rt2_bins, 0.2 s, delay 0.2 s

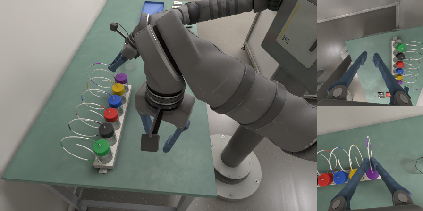R 748 -224 962, 60 -19 -78, -31 -95 0, 2. L 657 242 1093, 0 0 -100, 79 -61 0, 20. Camera 727 450 1490, -18 -61 -77, -97 24 3

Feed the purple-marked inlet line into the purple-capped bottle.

0 123 130 119 121 107 128 255 128 128 128 128 128 128 213
